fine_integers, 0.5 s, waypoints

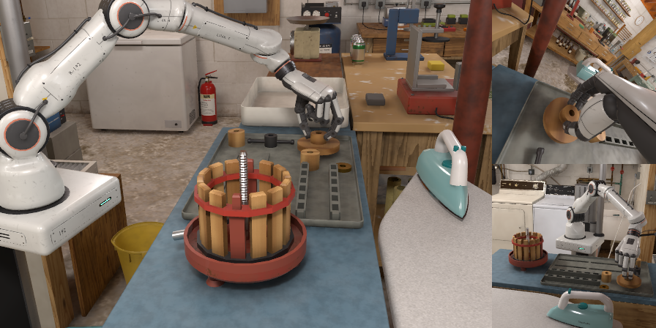R 632 544 68, 9 0 -100, 99 -4 9, 38, tips 21 33 177, 34 94 178, 8 93 178, -14 57 88, -30 57 79. Base. Camera 941 -816 538, -34 86 -38, 93 36 -2
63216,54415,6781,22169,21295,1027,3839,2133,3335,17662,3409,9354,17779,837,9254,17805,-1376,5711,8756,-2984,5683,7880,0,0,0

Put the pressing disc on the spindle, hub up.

63120,47666,13280,21923,21648,923,2362,2234,5181,17268,3276,8473,17572,805,8391,17498,-1460,5870,8119,-2984,5852,7387,14,11,0
